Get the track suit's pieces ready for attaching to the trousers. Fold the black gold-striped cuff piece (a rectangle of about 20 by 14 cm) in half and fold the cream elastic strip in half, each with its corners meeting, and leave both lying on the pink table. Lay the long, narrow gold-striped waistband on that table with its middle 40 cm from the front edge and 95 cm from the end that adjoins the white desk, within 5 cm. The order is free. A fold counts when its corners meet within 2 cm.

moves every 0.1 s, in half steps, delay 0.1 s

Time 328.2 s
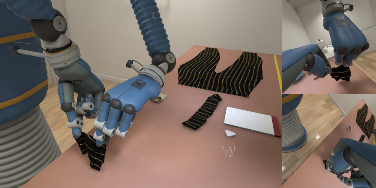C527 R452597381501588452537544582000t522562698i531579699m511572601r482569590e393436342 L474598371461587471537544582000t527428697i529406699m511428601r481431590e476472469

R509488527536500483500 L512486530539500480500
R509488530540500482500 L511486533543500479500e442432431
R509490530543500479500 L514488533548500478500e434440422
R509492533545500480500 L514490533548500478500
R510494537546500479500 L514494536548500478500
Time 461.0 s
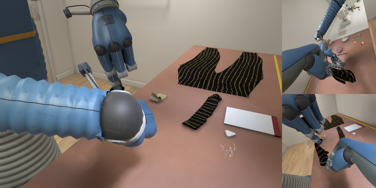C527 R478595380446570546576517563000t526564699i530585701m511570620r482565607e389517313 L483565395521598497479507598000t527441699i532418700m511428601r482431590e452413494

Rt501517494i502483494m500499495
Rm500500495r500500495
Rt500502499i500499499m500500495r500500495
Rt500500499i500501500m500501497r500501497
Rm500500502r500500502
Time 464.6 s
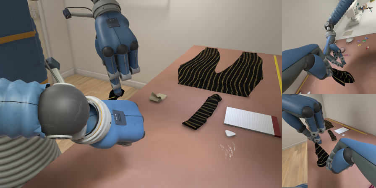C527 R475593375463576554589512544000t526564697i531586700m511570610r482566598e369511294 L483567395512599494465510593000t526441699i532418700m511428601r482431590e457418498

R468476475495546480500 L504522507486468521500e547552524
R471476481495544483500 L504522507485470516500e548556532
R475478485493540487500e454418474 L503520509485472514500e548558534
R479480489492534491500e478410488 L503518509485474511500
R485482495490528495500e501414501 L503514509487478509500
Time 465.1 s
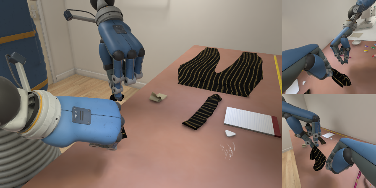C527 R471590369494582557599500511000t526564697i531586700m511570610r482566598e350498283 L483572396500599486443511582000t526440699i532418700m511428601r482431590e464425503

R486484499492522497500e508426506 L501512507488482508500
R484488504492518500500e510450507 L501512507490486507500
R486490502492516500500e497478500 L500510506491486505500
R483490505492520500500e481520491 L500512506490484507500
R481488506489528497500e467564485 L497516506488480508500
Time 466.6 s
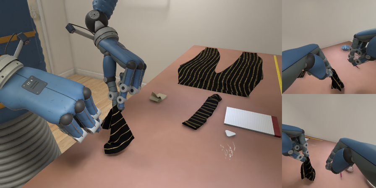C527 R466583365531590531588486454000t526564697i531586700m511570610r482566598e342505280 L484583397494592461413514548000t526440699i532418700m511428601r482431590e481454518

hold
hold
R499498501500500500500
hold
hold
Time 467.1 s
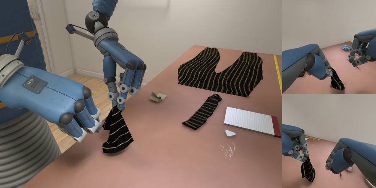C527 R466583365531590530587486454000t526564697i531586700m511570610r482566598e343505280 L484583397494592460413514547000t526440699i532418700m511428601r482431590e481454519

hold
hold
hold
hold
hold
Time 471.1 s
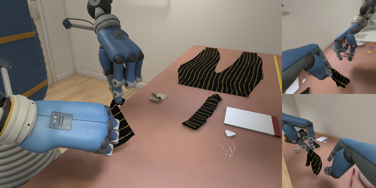C527 R471589363508581558600492498015t526546698i529604700m511570619r482565606e358470289 L483575396504598481441517579000t523441699i532420699m511428601r482431590e470433508

R507504490503478503500 L494484497510518490500
R514512498507468505500 L494480497513526485500
R524520502510458507500 L493474495518532481500
R528524507510452510500 L494472497521536478500
R529526514508450514500 L493470495521538478500
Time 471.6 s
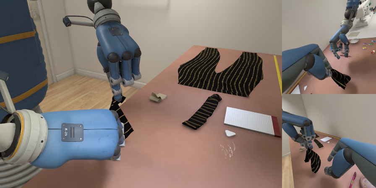C527 R474590360498578563599492514015t526546698i529604700m511570619r482565606e375459304 L483573396509599488455515588000t522441699i532420699m511428601r482431590e465427503

R530528518506448516500 L492472497521536478500
R532526522505450514500 L492474497518532481500
R532526525507452513500 L493480498513526485500
R527524524505460512500 L496486501
R520520522504468507500 L497492500504510496500
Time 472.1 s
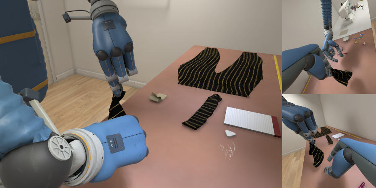C527 R478595362473573562590498543015t526546698i529604700m511570619r482565606e397472322 L482568395520598497475508596000t522440699i532420700m511428601r482431590e455417494

R512512516503480506500 L499494501
R505506512501490501500
hold
hold
hold
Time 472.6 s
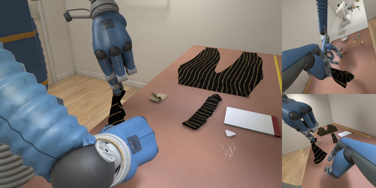C527 R481597365460571559583500556015t526546698i529604700m511570619r482565606e404486329 L482568395521598498479507598000t522441699i532420699m511428601r482431590e454415493

L499498501
hold
hold
hold
hold
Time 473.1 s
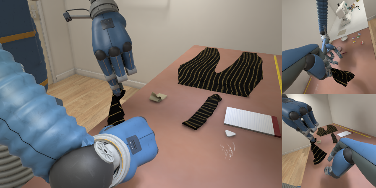C527 R481598364461571559583500556015t526546698i529604700m511570619r482565606e404486329 L482568395522598498479507598000t522441699i532420699m511428601r482431590e453415493

hold
hold
hold
hold
hold
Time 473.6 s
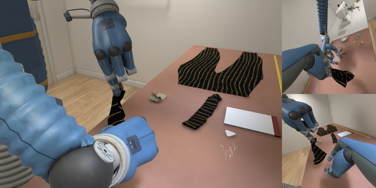C527 R481597364461571559583500555015t526546698i529604700m511570619r482565606e404485329 L482568395521598497479507598000t521441699i532420699m511428601r482431590e454416494

hold
hold
hold
hold
hold
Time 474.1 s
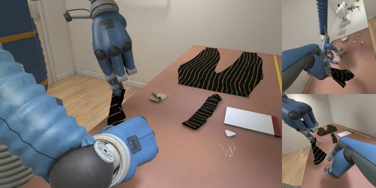C527 R481597365461571559583500555015t526546698i529604700m511570619r482565606e404485329 L482568395521598497479507598000t521441699i532421699m511428601r482431590e454416493

hold
hold
hold
hold
hold
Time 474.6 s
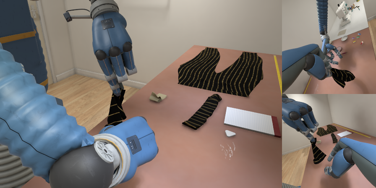C527 R481597365461571559583500555015t526546698i529604700m511570619r482565606e404485329 L482568395521598498479507598000t521440699i532421699m511428601r482431590e454416493

hold
hold
hold
hold
hold
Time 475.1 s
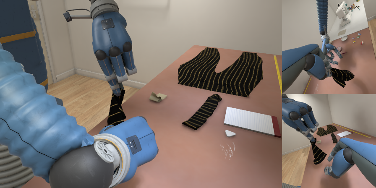C527 R481597365461571559583500555015t526546698i529604700m511570619r482565606e404485329 L482568395521598498479507598000t521440699i532421699m511428601r482431590e454416493

hold
hold
hold
hold
hold
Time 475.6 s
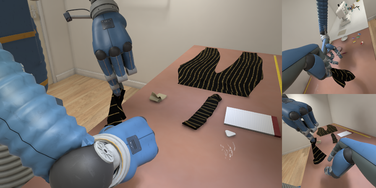C527 R481597365461571559583500555015t526546698i529604700m511570619r482565606e404485329 L482568395521598498479507598000t521440699i532421699m511428601r482431590e454416493

hold
hold
hold
hold
hold
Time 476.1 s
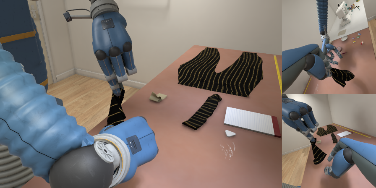C527 R481597365461571559583500555015t526546698i529604700m511570619r482565606e404485329 L482568395521598498479507598000t521440699i532421699m511428601r482431590e454416493

hold
hold
hold
hold
hold
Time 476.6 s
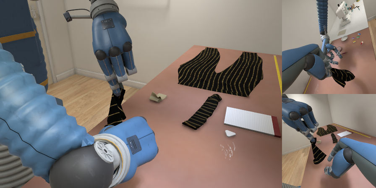C527 R481597365461571559583500555015t526546698i529604700m511570619r482565606e404485329 L482568395521598498479507598000t521440699i532421699m511428601r482431590e454416493

hold
hold
hold
hold
hold
hold
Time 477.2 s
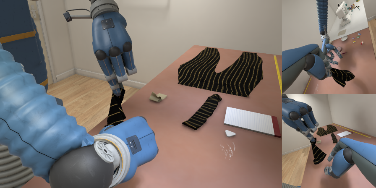C527 R481597365461571559583500555015t526546698i529604700m511570619r482565606e404485329 L482568395521598498479507598000t521440699i532421699m511428601r482431590e454416493

hold
hold
hold
hold
hold
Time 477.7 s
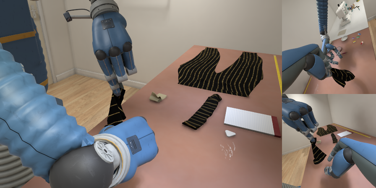C527 R481597365461571559583500555015t526546698i529604700m511570619r482565606e404485329 L482568395521598498479507598000t521440699i532421699m511428601r482431590e454416493

hold
hold
hold
hold
hold
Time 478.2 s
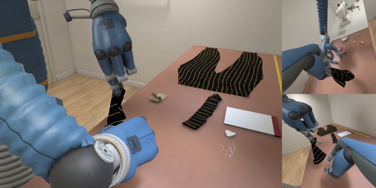C527 R481597365461571559583500555015t526546698i529604700m511570619r482565606e404485329 L482568395521598498479507598000t521440699i532421699m511428601r482431590e454416493

hold
hold
hold
hold
hold
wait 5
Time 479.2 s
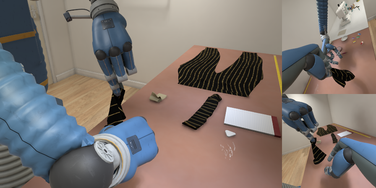C527 R481597365461571559583500555015t526546698i529604700m511570619r482565606e404485329 L482568395521598498479507598000t521440699i532421699m511428601r482431590e454416493

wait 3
L497496500499506499500
L496496501499514499500
L496496501500526500500
R497494503 L494498503500534500500
R502490511499500501500 L496496501500542500500
R508482517494500503500e511508515 L493496501500546500500
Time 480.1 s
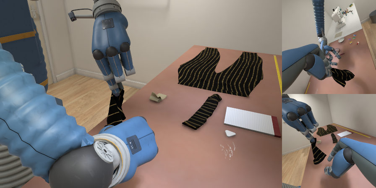C527 R481597365461571559583500555015t526546698i529604700m511570619r482565606e404485329 L482568395521598495492507599000t521440699i532421699m511428601r482431590e457418497

R513476526493498504500 L493496501499550501500
R516472532491498505500 L496496501499550501500
R517472533491498505500 L496498504499550501500
R517472533490500504500 L497498503499546501500
R516472535490500504500 L496498501499538501500
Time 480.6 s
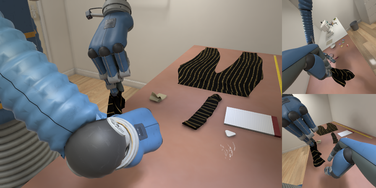C527 R484594369458572555583505556015t526546698i529604700m511570619r482565606e406482333 L481568394519598489524506597000t521440699i532421699m511428601r482431590e466427509

R511476533488500505500 L497496500497528500500
R504484534 L494496500499518501500
R496494534
R486504532
R481508529
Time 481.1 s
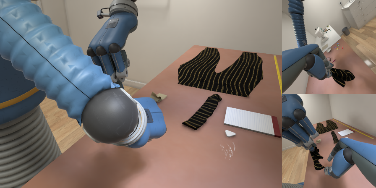C527 R486591375456574551583510556015t526546698i529604700m511570619r482565606e408476339 L480568394516598486539507592000t521440699i532421699m511428601r482431590e471435515

R478510523e500510497
R478512520
R479512519
R481512518
R482512519
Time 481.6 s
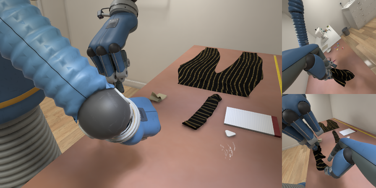C527 R483594380456574551583510556015t526546698i529604700m511570619r482565606e408473340 L480568394516598486539507592000t521440699i532421699m511428601r482431590e472435515

R482512519
R482510519
R481510518
hold
hold
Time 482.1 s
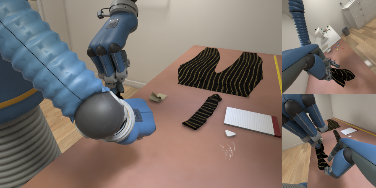C527 R480597383456574551583510556015t526546698i529604700m511570619r482565606e408472340 L480568394516598486539507592000t521440699i532421699m511428601r482431590e472436515

hold
hold
hold
hold
hold
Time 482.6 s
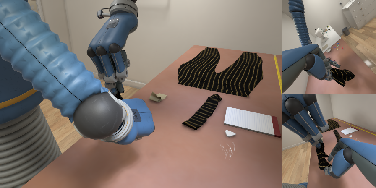C527 R479597384456574551583510556015t526546698i529604700m511570619r482565606e408472340 L480568394516598486539507592000t521440699i532421699m511428601r482431590e472435515

R496496498 L497496497
hold
hold
hold
hold
hold
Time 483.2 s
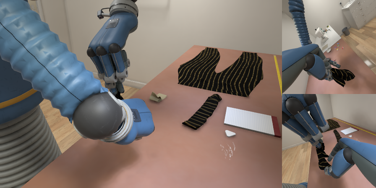C527 R479597384456574551583510556015t526546698i529604700m511570619r482565606e408472340 L480568394516598486539507592000t521440699i532421699m511428601r482431590e472435515

Rt501504500i500497500
hold
hold
Rt500503500i500497500
hold
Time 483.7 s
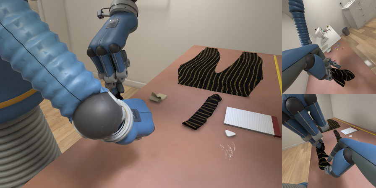C527 R479597384456574551583510556010t527550698i529602700m511570619r482565606e408472340 L480568394516598486539507592000t521440699i532421699m511428601r482431590e472435515

Rt500503500i500497500
Rt500503500i500497500
Ri500497500
Rt499503500i500497500
Rt499503500i500497500
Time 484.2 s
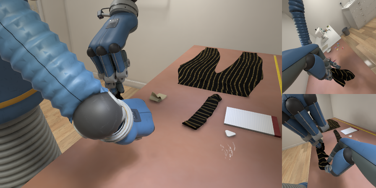C527 R479597384456574551583510556003t527554698i529597700m511570619r482565606e408472340 L480568394516598486539507592000t521440699i532421699m511428601r482431590e472435515

Rt500503500i501497500
Rt500503500i500497500
Rt500503500i500497500
Rt500503500i500496500
Rt500503500i501496500
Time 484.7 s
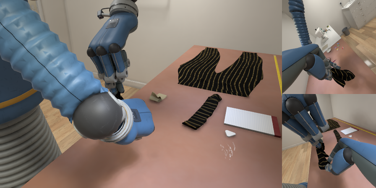C527 R479597384456574551583510556000t526559698i529593700m511570619r482565606e408472340 L480568394516598486539507592000t521440699i532421699m511428601r482431590e472435515

Rt500503500i501495500
Rt500503500i501495500
Rt500503500i500496500
Rt500503500i501495499
Rt500504500i501494499
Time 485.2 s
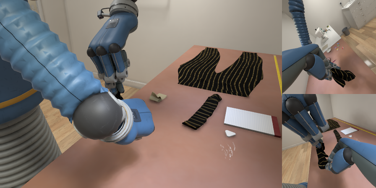C527 R479597384456574551583510556000t526562698i530587701m511570619r482565606e408472340 L480568394516598486539507592000t521440699i532421699m511428601r482431590e472435515

Rt500505500i501494499
Rt500504499i500495499
Rt501509497i501490497m500500497r500500497
Rt501513496i502486496m500499495r500500495
Rm500499495r500500495
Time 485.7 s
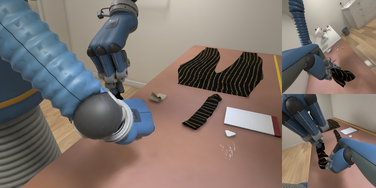C527 R479597384456574551583510556000t526562699i530586701m511570618r482565605e408472340 L480568394516598486539507592000t521440699i532421699m511428601r482431590e472435515

Rm500500495r500500495
Rm500500495r500500495
Rm500500495r500501495
Rt502515496m500500495r500501496
Rm500500495r500501496
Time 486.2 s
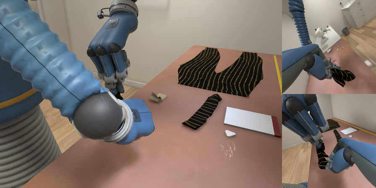C527 R479597384456574551583510556000t526561699i531584700m511569609r482565596e408472340 L480568394516598486539507592000t521440699i532421699m511428601r482431590e472435515

Ri502488496m500500495r500501496
Rm500501496
Rm500501497r499502497
Rm500502498
Rm500502498r500502499
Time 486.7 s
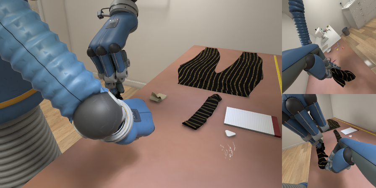C527 R479597384456574551583510556000t526561699i531583700m511570603r481568591e408472340 L480568394516598486539507592000t521440699i532421699m511428601r482431590e472435515

hold
hold
hold
hold
hold
hold
